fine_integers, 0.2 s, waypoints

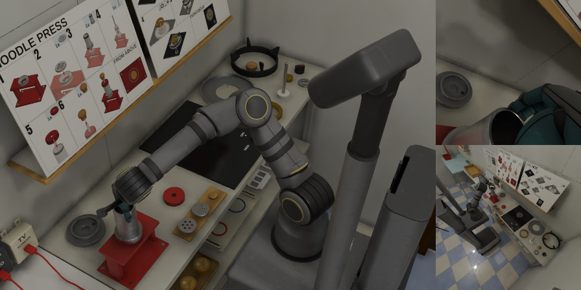R 452 211 206, 0 0 -100, 81 -59 0, 49, tips 13 6 104, 18 68 105, 3 67 105. Base. Camera -151 801 1186, 36 -63 -69, -87 -49 0
45180,21147,20589,-27968,-14268,-11,4890,1336,590,10441,1770,6785,10504,277,6695,10522,0,0,0

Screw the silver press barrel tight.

45112,21520,20641,-26476,-16885,-4,4927,1336,490,10441,1770,6884,10504,277,6795,10522,7,8,-2
